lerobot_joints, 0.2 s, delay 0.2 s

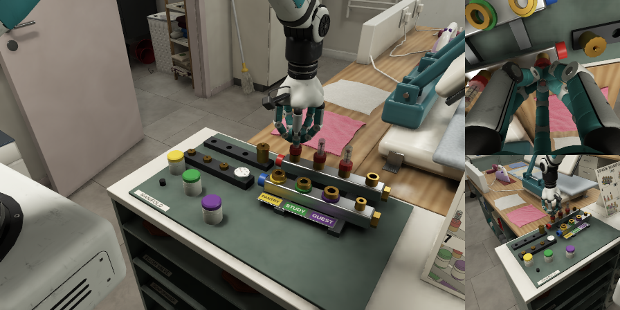R joints 6 52 80 0 48 -25, 688 -70 122, 0 0 -100, 95 33 0, 8, tips 0 -12 146, 12 -4 145, 7 11 145, -7 10 145, -11 -3 145. Torso joints 844. Base. Camera 40 -318 538, 69 46 -56, 53 -85 -3
{"j1.pos": 6.4, "j2.pos": 52.3, "j3.pos": 79.7, "j4.pos": -0.3, "j5.pos": 47.8, "j6.pos": -25.2, "grip.pos": 5, "thumb_x.pos": 0.0, "thumb_y.pos": -11.6, "thumb_z.pos": 145.6, "index_x.pos": 11.8, "index_y.pos": -4.1, "index_z.pos": 144.9, "middle_x.pos": 6.8, "middle_y.pos": 10.6, "middle_z.pos": 145.1, "ring_x.pos": -7.2, "ring_y.pos": 9.8, "ring_z.pos": 144.8, "little_x.pos": -11.2, "little_y.pos": -3.2, "little_z.pos": 144.9, "t1.pos": 844.1, "forward.pos": 0.0, "left.pos": 0.0, "turn_left.pos": 0.0}

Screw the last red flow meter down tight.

{"j1.pos": 6.4, "j2.pos": 52.5, "j3.pos": 79.4, "j4.pos": 0.1, "j5.pos": 48.2, "j6.pos": 24.3, "grip.pos": 9, "thumb_x.pos": 0.0, "thumb_y.pos": 11.3, "thumb_z.pos": 129.6, "index_x.pos": -16.1, "index_y.pos": 4.9, "index_z.pos": 122.0, "middle_x.pos": -9.2, "middle_y.pos": -14.8, "middle_z.pos": 121.7, "ring_x.pos": 9.9, "ring_y.pos": -13.2, "ring_z.pos": 123.3, "little_x.pos": 16.3, "little_y.pos": 5.3, "little_z.pos": 123.4, "t1.pos": 844.0, "forward.pos": -0.1, "left.pos": 0.1, "turn_left.pos": 0.0}
